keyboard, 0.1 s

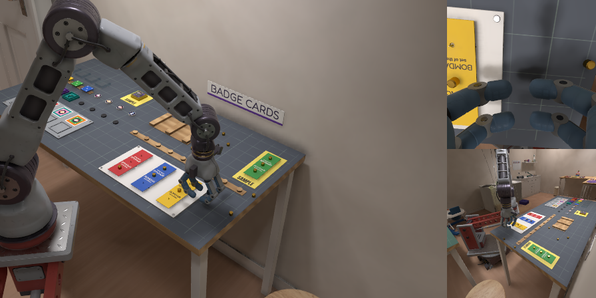R -23 811 899, -1 100 0, 85 1 -53, 15, tips 18 -16 131, 18 15 130, -18 15 131, -18 -15 131. Base. Camera 1657, 3 58 81, 100 -5 0

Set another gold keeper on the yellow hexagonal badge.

> d18 f5 s9 q1
